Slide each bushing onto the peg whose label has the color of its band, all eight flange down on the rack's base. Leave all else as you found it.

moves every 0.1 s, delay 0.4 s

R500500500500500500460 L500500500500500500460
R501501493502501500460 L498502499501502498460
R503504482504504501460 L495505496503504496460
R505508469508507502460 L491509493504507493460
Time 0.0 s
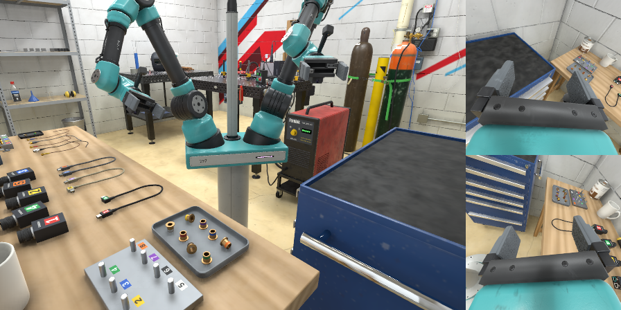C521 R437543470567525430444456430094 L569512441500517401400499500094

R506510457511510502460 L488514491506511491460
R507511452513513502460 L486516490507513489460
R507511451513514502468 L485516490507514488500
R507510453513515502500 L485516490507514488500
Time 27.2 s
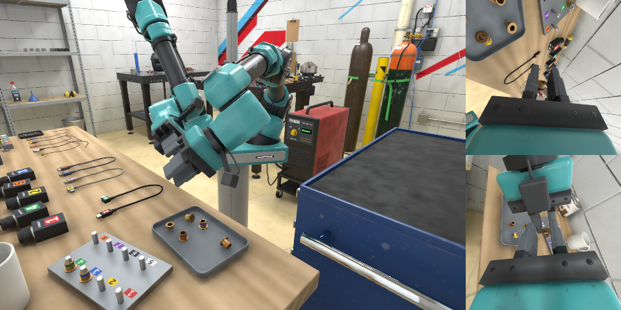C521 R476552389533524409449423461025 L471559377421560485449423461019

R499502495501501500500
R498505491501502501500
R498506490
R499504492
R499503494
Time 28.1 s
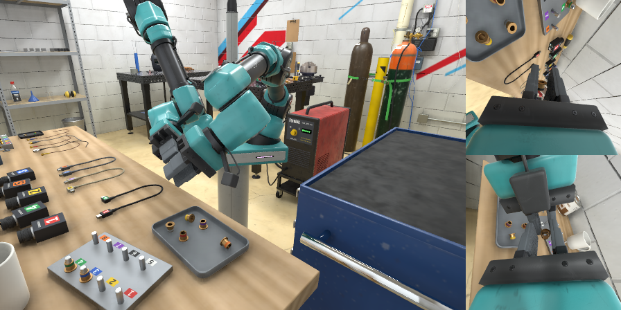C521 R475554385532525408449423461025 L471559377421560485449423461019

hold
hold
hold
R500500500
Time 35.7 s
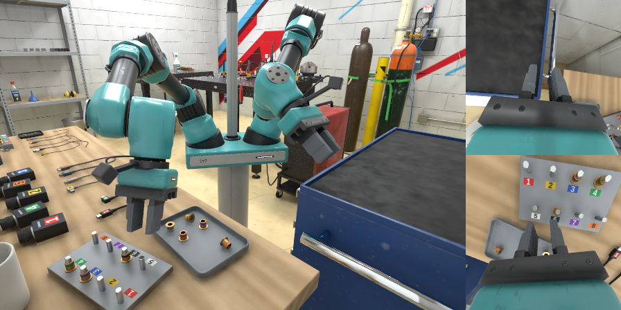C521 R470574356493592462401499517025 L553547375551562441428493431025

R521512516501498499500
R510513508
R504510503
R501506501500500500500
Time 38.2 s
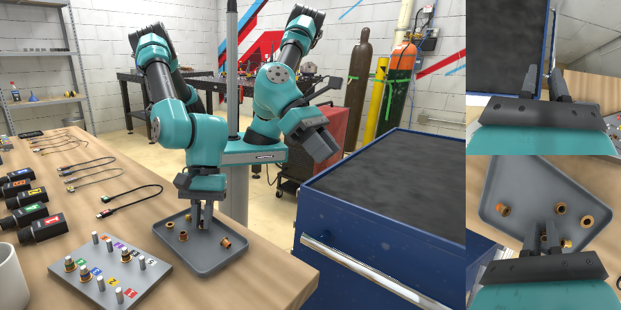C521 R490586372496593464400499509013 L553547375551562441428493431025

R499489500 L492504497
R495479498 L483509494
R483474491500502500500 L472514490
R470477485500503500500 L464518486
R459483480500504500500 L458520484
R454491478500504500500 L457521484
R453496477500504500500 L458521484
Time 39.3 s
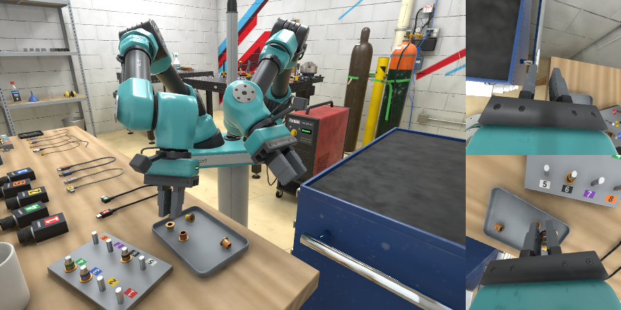C521 R470573362494593465401500515013 L530558367551562441428493430025

R478506489 L462522486
R490508495 L472521489
R497506498 L485519494
R500504500500501500500 L494514497
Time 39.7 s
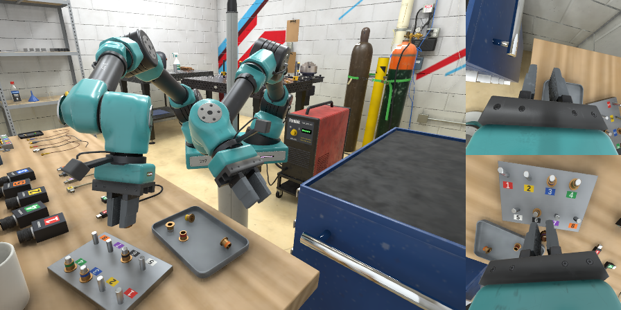C521 R451572352493593465402500521013 L512567361551562441428493430025

R500502500 L498508499
R500501500 L500504500
hold
L500501500
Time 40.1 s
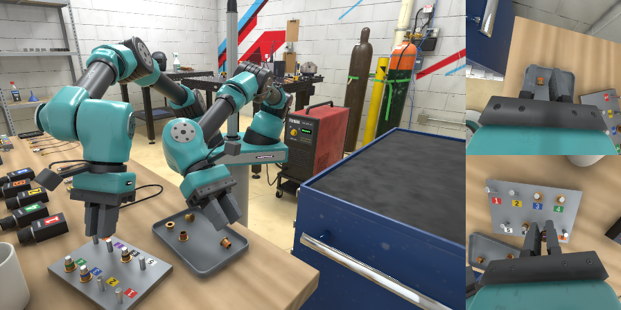C521 R447575350492593465402500522013 L502576357551562441428493430025

hold
hold
R501502500 L501503501500499499500
R501504499500500501500 L501507501
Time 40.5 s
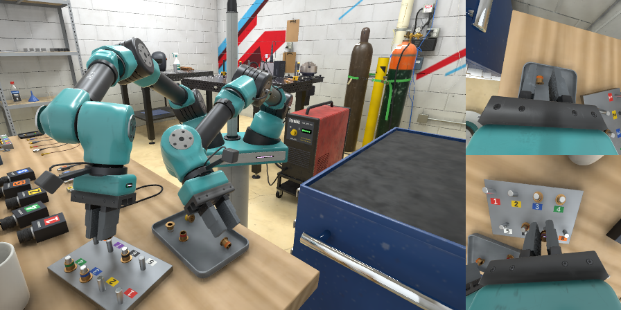C521 R447576350492593465403500522013 L502578357551562441428493431025

R501505499 L501511500
R500505500 L500511499
R500505500 L500509499
R500506500 L500506500500500500475
R500508500 L500503500
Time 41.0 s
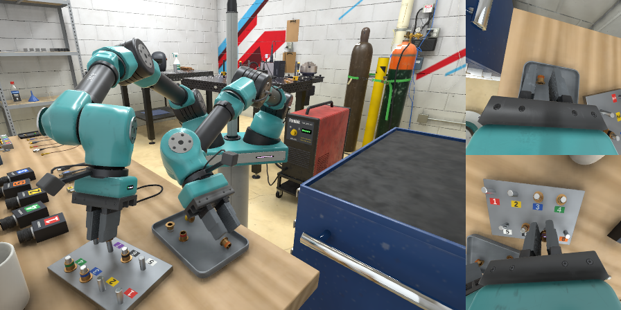C521 R448577350491593465403499522013 L502580357552562441429493430025

R500509500
R500509500
R500509500 L500501500
R500508500
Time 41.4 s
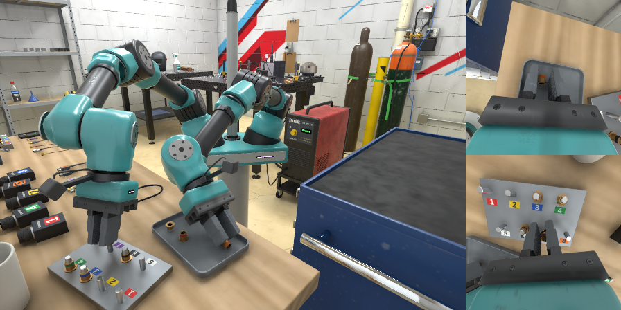C521 R448579350491593465403499522013 L502583357552562441429493430019

R500505501
hold
hold
R500501500500500500512
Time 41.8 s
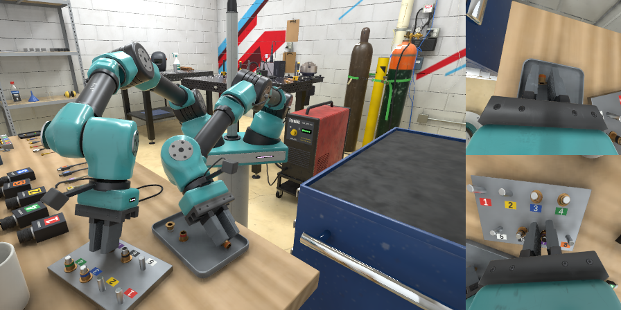C521 R448583350491593465403499522013 L502583357552562441429493430019

hold
hold
hold
R500499500
R500494500
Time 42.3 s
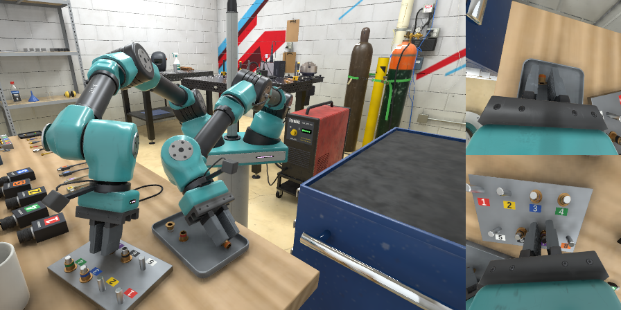C521 R448584350491593465403499522019 L502583357552562441429493430019

R500490500
R499487501498501500500
R499486501496502500500 L500499500
R498487501494504499500 L499492501500499501500
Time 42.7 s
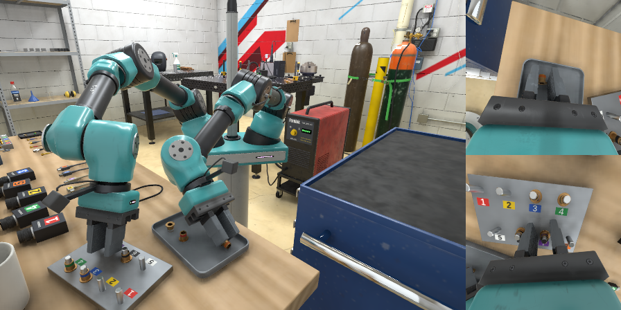C521 R447583350491593465403499522025 L502583357552562441429493430019

R497489502492505499500 L499484501500498503500
R496490503491506498500 L498484502500495508500
R496490503490506498500 L498490502499492513500
R494492504490505497500 L497494503499490515500
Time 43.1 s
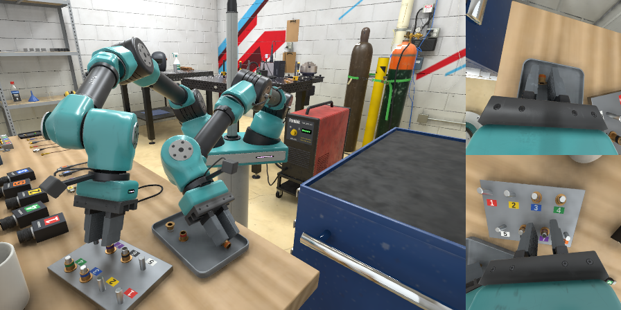C521 R447577350491591460403501526025 L502582357552562441429493430019

R494492504490505496500 L497494503500490516500
R494493505491505496500 L496494503500490516500
R495493506491504495500 L496494504500490517500
R493495506491504494500 L495496505501490517500
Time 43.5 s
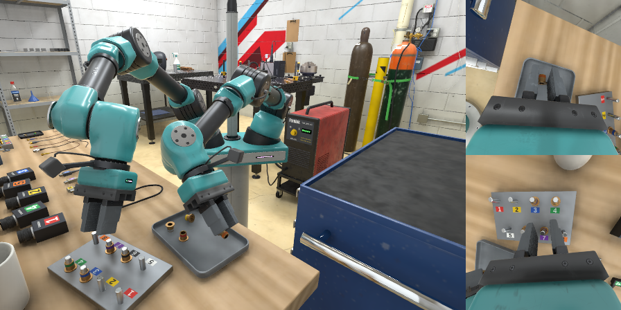C521 R445574352489586450406507532025 L501578358548568445437483424019

R493495507491504494500 L495495505501490516500
R493496507492503494500 L495496505501490516500
R493495507492503493500 L495495505501490516500
R493496506492503492500 L495496505502490516500
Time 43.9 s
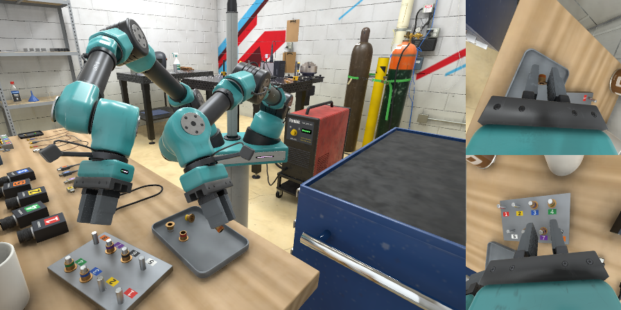C521 R442570354492578437410521538025 L499575359536581453458469415019

R494495507492502492500 L494497506503490517500
R495496507493501492500 L494498506503490517500
R495495507493501491500 L494497506503490516500
R496496508494501490500 L493497506504490516500
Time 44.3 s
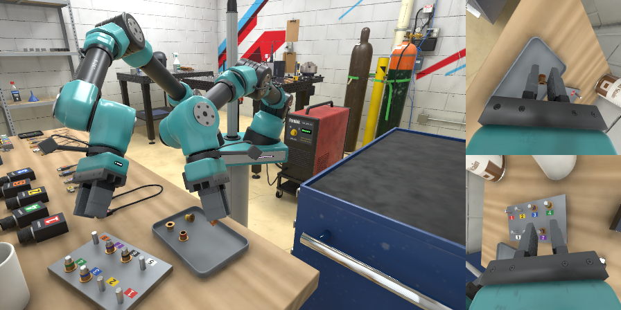C521 R439568357496570428415535539025 L497573362522588459480463410019

R497496509494501490500 L493497506505491516500
R498495509494500490500 L493497506505491516500
R500496509495499490500 L493497506505490516500
R501496509495499490500 L493497506505490516500
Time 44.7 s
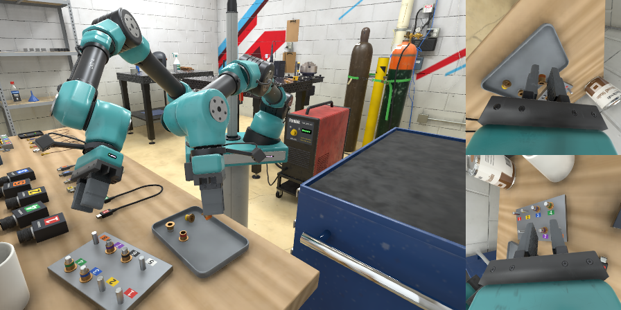C521 R437567360503562422421550536025 L494572364505594465503465406019

R503496509496498490500 L494497506505490516500
R504497509497497490500 L494497507506490516500
R506497509497497489500 L493497506507490515500
R506497509497497489500 L493496506507491515500
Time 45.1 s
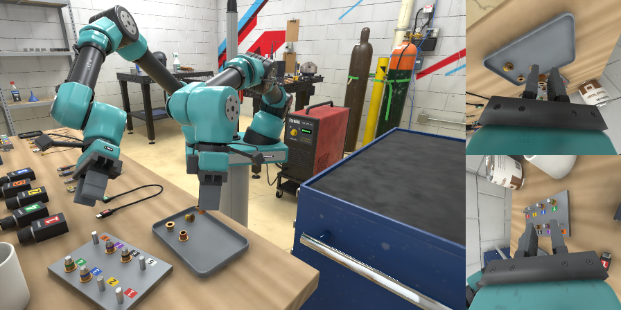C521 R437564364512554417430564531025 L490571367487595471524475406019

R507497508497497489500 L493496506507491515500
R508496506498496490500 L494496506507490515500
R508498506499496490500 L493497506508491515500
R509498506499496489500 L493497506508491515500
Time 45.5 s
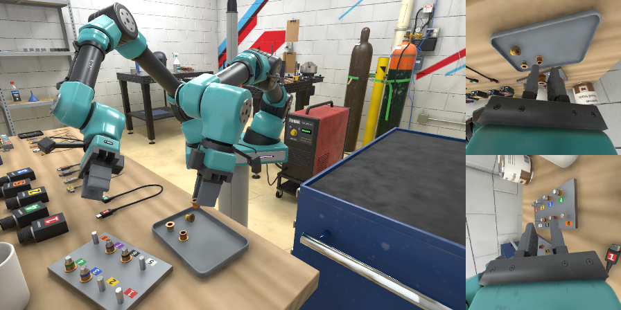C521 R439563368524547415440576525025 L487569369469592477541492409019

R509498506499495489500 L493496506509491515500
R509497506499495490500 L494495506509491515500
R508498505500495490500 L494496506509491515500
R508499505500495490500 L494496506510491514500
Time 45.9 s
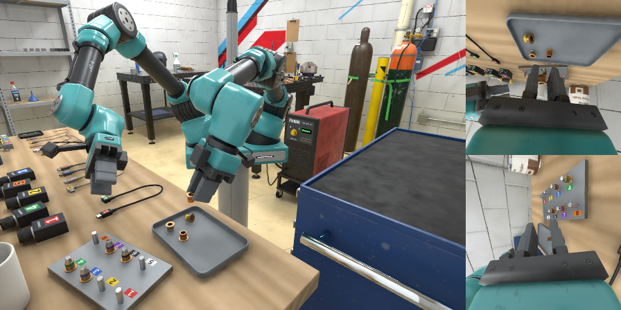C521 R442562370534541415450584521025 L485568372454587481552510415019

R509499505500494490500 L494496506510491514500
R509498505501494490500 L494496506510492514500
R509498505501494490500 L494496505510492514500
R509498505502494490500 L494495505511492514500
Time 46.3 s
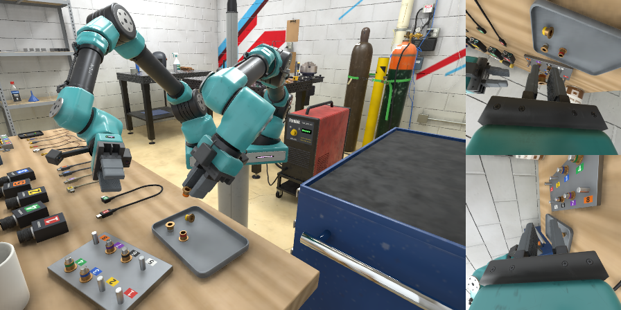C521 R446561373547533418464592516025 L481566375436576485559536428019

R509498505502493491500 L494495505511492514500
R509498505502493491500 L494496505512492513500
R508499506503493491500 L494496505512492513500
R508499506503493492500 L494495505512492513500
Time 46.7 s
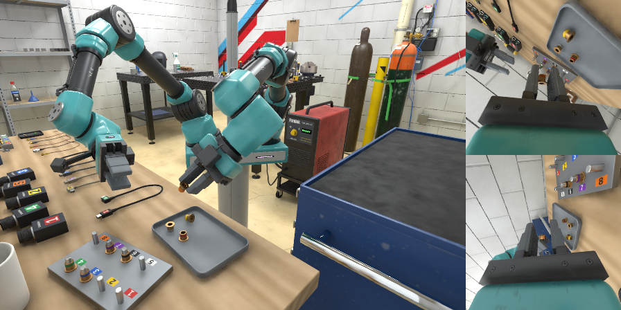C521 R450560375559527424477596516025 L479564377423563487558558443019

R509498505503493492500 L495496505512492513500
R509498504503493492500 L495496505512493513500
R509498505503492492500 L495495505512493513500
R508499505504492493500 L495495505513493513500
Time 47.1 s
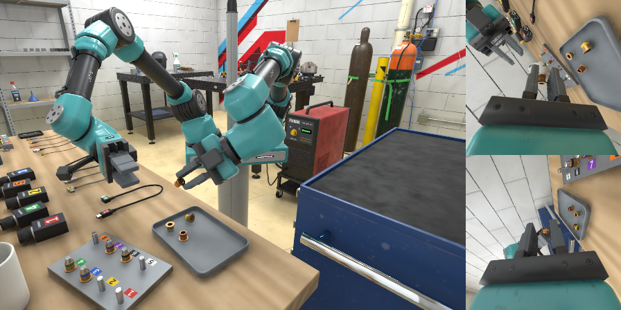C521 R454559378570521431488598518025 L476562379414549487550578462019

R508499504504492493500 L495495505513493513500
R508499503504493494500 L495496505513494512500
R508500503503494495500 L496496505513494512500
R510499502502496497500 L496496505514493512500
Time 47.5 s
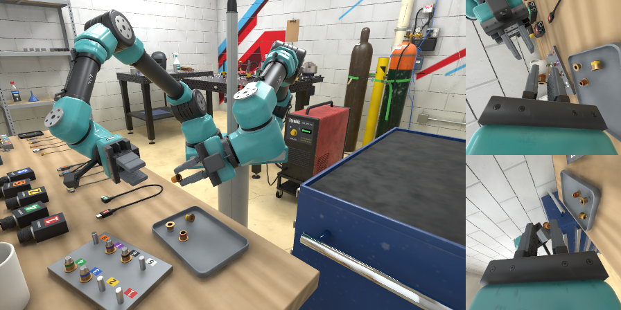C521 R457558380579516441497598522025 L474560381407535485537591483019

R511500501 L495496504514493512500
R509500500 L495495504513494511500
R507501499 L496496504512495510500
R505500499 L498497503509496508500
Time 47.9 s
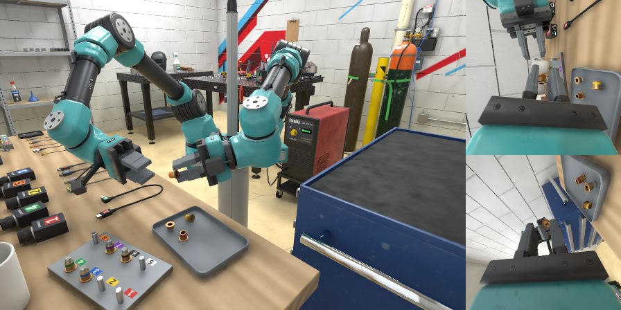C521 R461558381585512448502596526025 L472558383404521481520598505019

L499498501506497506500
L499499501503499503500
hold
hold
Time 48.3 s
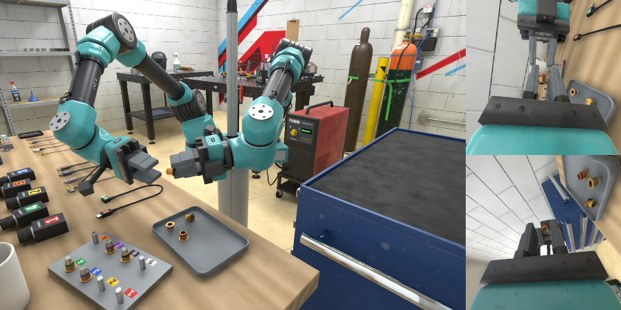C521 R465558381585513449502596526025 L470556385403510476505597523019

hold
R503500498499499500500
R505500496
R506501496500499499500
R506500498
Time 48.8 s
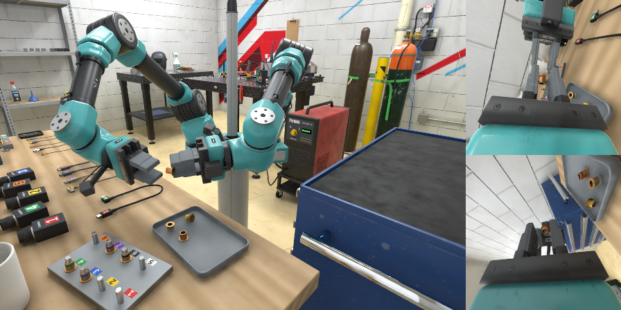C521 R465558381585512449502596526025 L470556385403508476502597526019

R507501498500500500500
R508500498
R507501499
R505500500
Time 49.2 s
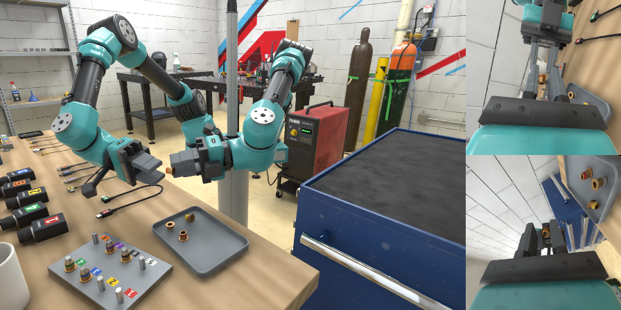C521 R467558380586511450502597526025 L470556385403508476502597526019

hold
hold
R500500500500500500475
hold
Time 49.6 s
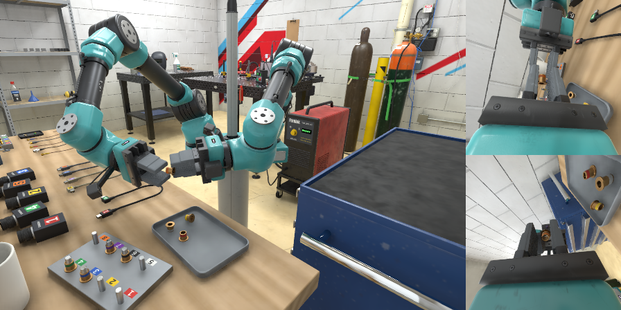C521 R470558379586512450502597526025 L470556385403508476502597526019

hold
hold
hold
hold
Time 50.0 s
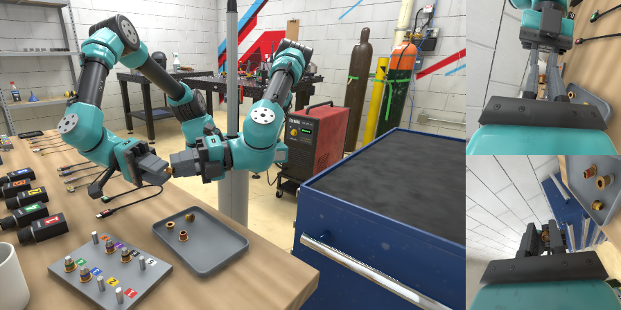C521 R470558379586512450502597526014 L470556385403508476502597526019

L500501500500500500512
hold
hold
hold
R497501500499499501500 L505500500
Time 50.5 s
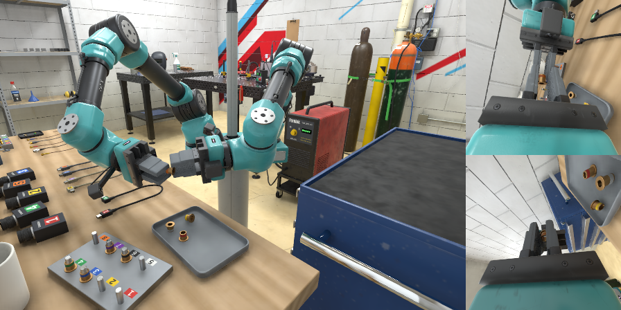C521 R470558379586512450502597526013 L470556385403508476502597526024

R493501499498497503500 L514500499500500499500
R491502498497495507500 L518502498502498496494
R491503497494493511500 L513503498504496491500
R491503496493491513500 L508505498506494486500
R492504495493489514500 L507506498507494484500
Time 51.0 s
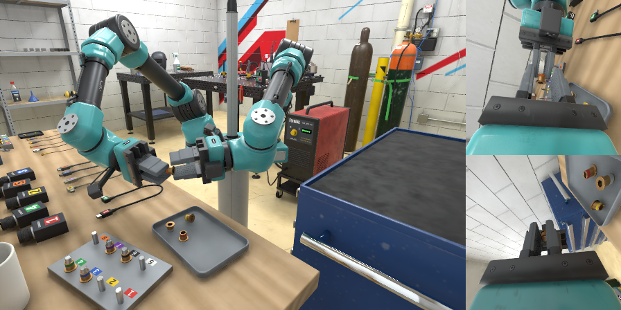C521 R469559379586512451500597525013 L471556385403508476502597526031

R492504494492489514500 L508507497507493484500
R492504493492490514500 L507507496506493484500
R492504493492490514500 L505508496506493484500
R492505493492490515500 L505509496507493484500
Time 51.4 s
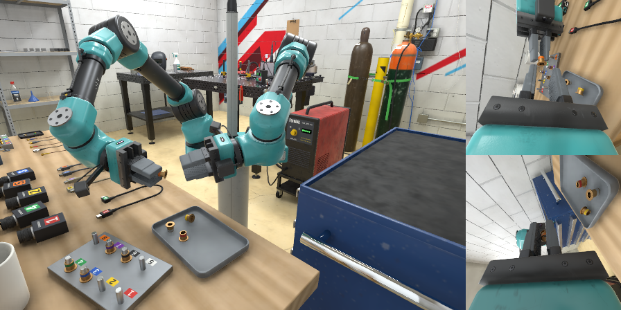C521 R465560378589522459483597515013 L477558384408525471514593533025

R492504493492490514500 L504508496507493484500
R492503493492489514500 L504508495507493484500
R492505493492490514500 L502509495506493485500
R492505493492490514500 L502509496506493484500
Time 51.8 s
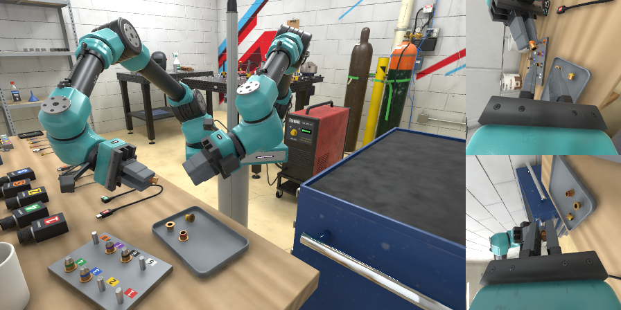C521 R462562375588537470461592499013 L480562382419548466531584544025

R492505493493490514500 L501509496506493484500
R492504493492489515500 L501509496507493484500
R492504492492489515500 L501510496507493484500
R491504492492490514500 L501509497507493484500
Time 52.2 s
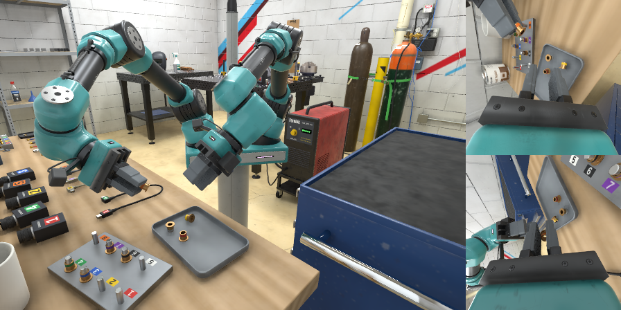C521 R458564372583552478445581480013 L481565380436568464544570556025

R491505492492490514500 L502509497507493484500
R491504492492490514500 L502509497506493484500
R491504492492490514500 L502508497506493484500
R491503492492490514500 L502508497507493484500
